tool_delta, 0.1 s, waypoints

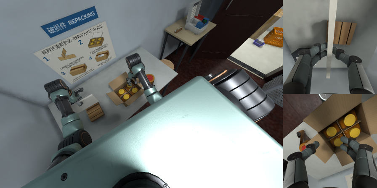R -49 634 405, -2 100 2, -98 -2 -22, 55, tips 0 -37 146, 12 35 146, -12 35 146. L -456 665 257, -5 100 4, 59 6 -81, 7, tips 0 12 145, 12 -12 146, -12 -12 146. Base. Camera 860, 0 90 43, 100 0 0

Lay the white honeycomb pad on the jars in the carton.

R501501500500500500501t500499499i500500500m500500500 L474517479518495491493t500489495i500508497m500507497 B500500500
